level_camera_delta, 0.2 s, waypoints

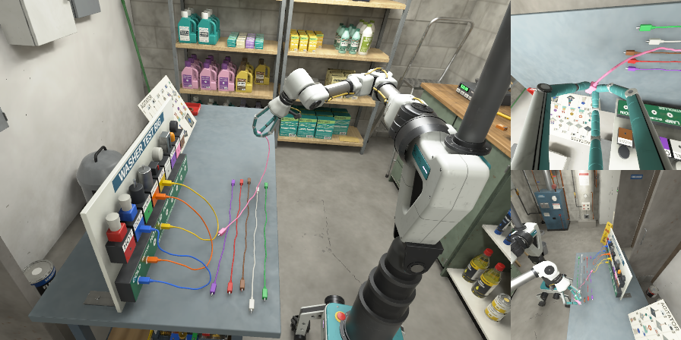R 44 579 1098, -45 85 27, -55 -2 -83, 4, tips 0 -18 197, 2 2 199, -4 1 200. Base. Camera 783, 3 57 82, 100 -6 0

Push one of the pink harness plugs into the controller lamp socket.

R547460514501473499551t500528489i460475473m543476472 B500500500
